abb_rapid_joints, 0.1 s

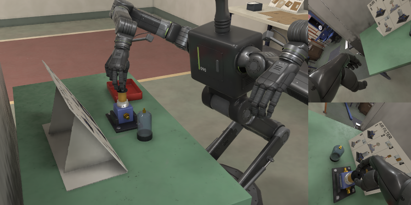R joints 129 39 -105 110 -87 55 -145, 497 -68 157, 0 0 -100, 78 62 0, 20, tips 15 30 124, 24 64 125, 7 65 125, -10 40 61, -21 40 55. L joints 18 81 44 115 89 -108 19, 350 458 242, 0 0 -100, -100 0 0, 52, tips 15 -13 124, 21 -80 125, 4 -80 125, -12 -81 122, -28 -83 109. Torso joints 183. Base. Camera 1033 918 652, -51 -73 -45, -82 57 0
T_ROB_R: MoveAbsJ [128.9,39.5,-104.6,110.0,-87.4,55.4,-144.6], vmax, fine, tool0;
T_ROB_R: g_MoveTo 19.8;
T_ROB_R: Set_thumb [14.7,29.6,124.0];
T_ROB_R: Set_index [24.5,64.1,125.4];
T_ROB_R: Set_middle [6.5,64.8,124.7];
T_ROB_R: Set_ring [-9.6,40.0,60.6];
T_ROB_R: Set_little [-21.1,39.8,55.0];
T_ROB_L: MoveAbsJ [18.4,80.6,43.7,115.1,89.0,-107.6,19.4], vmax, fine, tool0;
T_ROB_L: g_MoveTo 51.8;
T_ROB_L: Set_thumb [14.9,-13.4,124.2];
T_ROB_L: Set_index [21.0,-80.3,125.4];
T_ROB_L: Set_middle [4.1,-80.2,125.2];
T_ROB_L: Set_ring [-12.4,-81.2,121.6];
T_ROB_L: Set_little [-27.5,-83.0,109.3];
Set_torso [183.4];
Set_base [0.0,0.0,0.0];

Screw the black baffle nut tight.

T_ROB_R: MoveAbsJ [134.1,33.7,-108.6,113.3,-97.7,65.4,-109.3], vmax, fine, tool0;
T_ROB_R: g_MoveTo 4.7;
T_ROB_R: Set_thumb [16.2,41.4,120.1];
T_ROB_R: Set_index [23.0,56.6,123.3];
T_ROB_R: Set_middle [6.3,58.9,122.7];
T_ROB_R: Set_ring [-9.6,40.1,58.4];
T_ROB_R: Set_little [-20.8,39.8,54.2];
T_ROB_L: MoveAbsJ [18.4,80.7,43.7,115.2,89.0,-107.5,19.5], vmax, fine, tool0;
T_ROB_L: g_MoveTo 52.2;
T_ROB_L: Set_thumb [15.4,-13.0,124.2];
T_ROB_L: Set_index [20.9,-80.5,125.4];
T_ROB_L: Set_middle [4.1,-79.8,125.4];
T_ROB_L: Set_ring [-12.4,-80.4,121.6];
